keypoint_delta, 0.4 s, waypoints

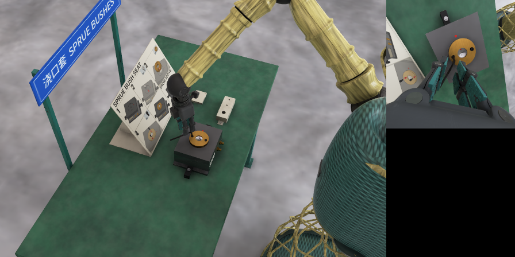R 4 1315 1056, 13 99 -2, 52 -8 -85, 24. Camera 1477, 2 78 62, 100 -2 0

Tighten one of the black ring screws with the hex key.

R504525488506496512486503519
